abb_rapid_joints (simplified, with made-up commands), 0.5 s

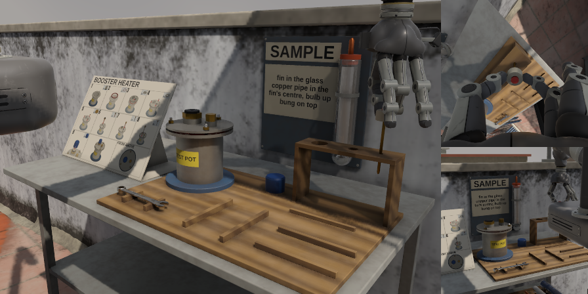R joints 0 67 -45 49 16 91 73, 771 -216 252, 1 0 -100, -69 -73 -1, 29, tips 0 -27 175, 30 102 174, 0 26 178, -30 96 175. Torso joints 904. Base. Camera -30 -565 385, 67 70 -26, 72 -69 0
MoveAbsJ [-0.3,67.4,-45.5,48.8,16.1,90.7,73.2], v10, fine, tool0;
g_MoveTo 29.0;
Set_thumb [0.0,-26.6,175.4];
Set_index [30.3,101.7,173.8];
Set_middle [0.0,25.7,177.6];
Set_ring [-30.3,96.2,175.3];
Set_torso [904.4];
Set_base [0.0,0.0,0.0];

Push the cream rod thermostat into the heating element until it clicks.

MoveAbsJ [-10.2,57.1,-47.7,59.1,11.9,93.1,75.1], v300, fine, tool0;
g_MoveTo 14.6;
Set_thumb [0.0,-8.1,168.6];
Set_index [30.3,100.1,174.0];
Set_middle [0.0,-3.2,165.7];
Set_ring [-30.3,94.7,176.1];
Set_base [0.1,0.0,0.0];
